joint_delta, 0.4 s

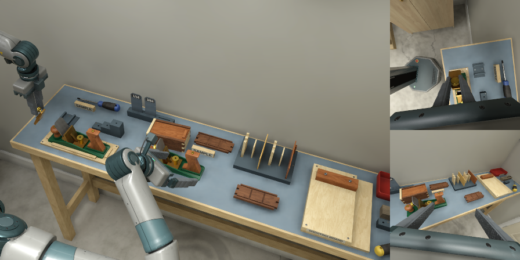R joints 57 67 -27 138 -123 104 61, 565 -415 237, 73 -15 -67, -21 -98 0, 128. L joints 134 35 -127 119 -63 74 173, 501 211 175, -2 11 -99, 96 27 1, 24. Torso joints 671. Base. Camera -42 -871 1200, 58 38 -72, 59 -81 4

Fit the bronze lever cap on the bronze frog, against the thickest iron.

R498500499501498499501500 L494659524567476379466476 T501 B500500500
